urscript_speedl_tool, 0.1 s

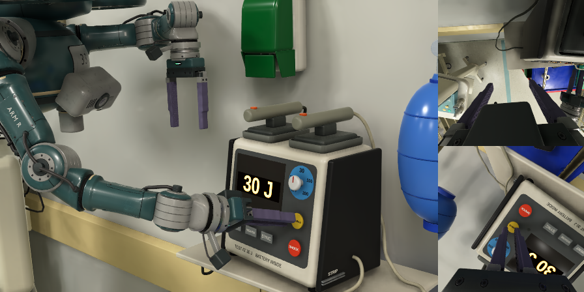R 104 358 1012, 84 27 47, -54 50 67, 14. L -76 210 1247, 0 100 -6, 73 -4 -69, 80. Camera 1585, -1 21 98, 100 4 0

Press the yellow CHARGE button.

speedl(in_tool([-0.001, 0.007, 0.050, 0.00, 0.04, -0.01]), a=5) # right
rq_move(254) # right
speedl(in_tool([0.000, 0.000, 0.000, 0.00, 0.00, 0.00]), a=5) # left
rq_move(0) # left
